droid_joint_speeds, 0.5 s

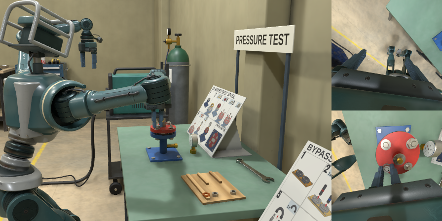R joints 109 51 -100 106 -77 91 163, 442 -226 150, 1 1 -100, 94 -33 0, 18. L joints -16 140 41 90 138 -102 30, 391 284 378, 0 0 -100, 0 -100 0, 110. Torso joints 304. Base. Camera -413 -1280 499, 64 74 -21, 76 -65 0

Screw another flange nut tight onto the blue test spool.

[0.00, 0.00, 0.00, 0.00, 0.00, 0.00, 0.01, 0.70, 0.00, 0.00, 0.00, 0.00, 0.00, 0.00, 0.00, 0.00, 0.000, 0.000, 0.000, 0.000]
